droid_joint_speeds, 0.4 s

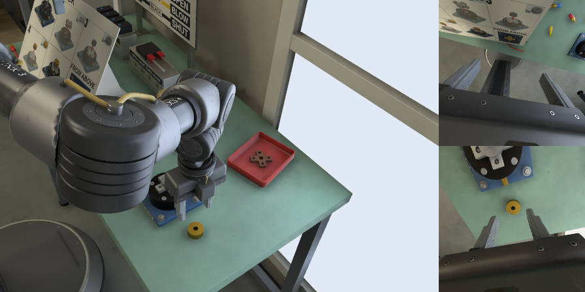R joints 102 80 -120 113 -72 -5 -144, 360 -528 84, 0 1 -100, 100 -9 -1, 52. L joints 134 -3 -94 119 -60 34 -140, 314 -34 351, 0 0 -100, 0 -100 0, 110. Torso joints 806. Camera 53 -922 749, 49 53 -70, 78 -62 7

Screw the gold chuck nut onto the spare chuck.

[-0.11, -0.02, -0.07, -0.09, 0.18, -0.03, -0.20, 0.53, -0.01, -0.01, -0.01, 0.01, 0.01, -0.02, 0.01, 0.00, 0.009]
